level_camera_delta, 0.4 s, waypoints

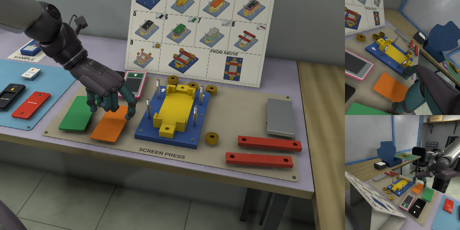R -136 456 592, 1 100 0, 97 -1 -23, 72, tips 15 3 124, 23 91 125, 6 90 125, -10 40 66, -22 39 59. Camera 503, 1 62 78, 100 -2 0

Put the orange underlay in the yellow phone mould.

R501533501500500500499t500501500i500500500m500500500r500500499l500500500
